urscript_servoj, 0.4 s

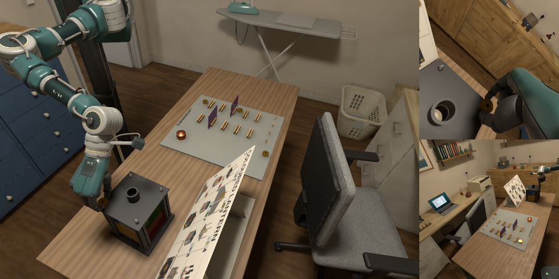R joints 92 128 -105 89 49 -72 87, 62 -762 187, -4 -1 -100, -41 -91 2, 11, tips 14 28 124, 16 64 125, 6 44 69, -10 35 64, -21 40 55. Torso joints 819. Base. Camera 289 -1145 769, 10 71 -70, 99 -13 2
servoj([1.6023, 2.2308, -1.8335, 1.5585, 0.8578, -1.2524, 1.5099])
rq_move(226)
set_thumb([0.014, 0.028, 0.124])
set_index([0.016, 0.064, 0.125])
set_middle([0.006, 0.044, 0.069])
set_ring([-0.010, 0.035, 0.064])
set_little([-0.021, 0.040, 0.055])
set_torso([0.819])
set_base([0.000, 0.000, 0.0000])

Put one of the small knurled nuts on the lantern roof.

servoj([1.6011, 2.2301, -1.8321, 1.5584, 0.8581, -1.2530, 1.5098])
rq_move(214)
set_thumb([0.013, 0.025, 0.124])
set_index([0.016, 0.068, 0.126])
set_ring([-0.010, 0.036, 0.064])
set_little([-0.021, 0.040, 0.056])
set_base([0.000, 0.000, 0.0003])
